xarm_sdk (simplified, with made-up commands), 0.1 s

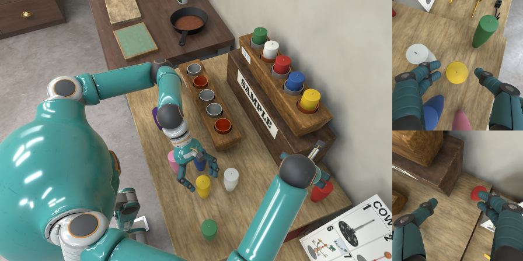R 685 -238 201, 49 28 -82, 50 -87 1, 77, tips 0 -48 146, 12 46 147, -12 46 147. L 412 -136 125, 17 -53 -83, -95 -30 0, 63, tips 0 41 145, 12 -39 146, -12 -40 147. Base. Camera 317 -478 934, 14 54 -83, 94 -34 -5
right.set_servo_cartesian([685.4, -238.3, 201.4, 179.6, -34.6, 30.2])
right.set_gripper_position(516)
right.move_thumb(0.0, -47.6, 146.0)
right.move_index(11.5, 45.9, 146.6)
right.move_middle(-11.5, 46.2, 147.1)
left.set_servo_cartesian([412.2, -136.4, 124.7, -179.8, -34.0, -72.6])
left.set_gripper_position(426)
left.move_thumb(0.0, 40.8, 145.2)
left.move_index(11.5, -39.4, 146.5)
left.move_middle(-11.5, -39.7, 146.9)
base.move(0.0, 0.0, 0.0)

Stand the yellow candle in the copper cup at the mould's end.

right.set_servo_cartesian([685.6, -238.1, 201.3, 179.6, -34.5, 30.2])
right.set_gripper_position(521)
right.move_thumb(0.0, -47.9, 146.0)
right.move_middle(-11.5, 47.0, 147.0)
left.set_servo_cartesian([412.6, -134.7, 104.6, -179.8, -34.1, -72.6])
left.set_gripper_position(371)
left.move_thumb(0.0, 35.9, 145.2)
left.move_index(11.5, -34.5, 146.5)
left.move_middle(-11.5, -34.8, 146.9)
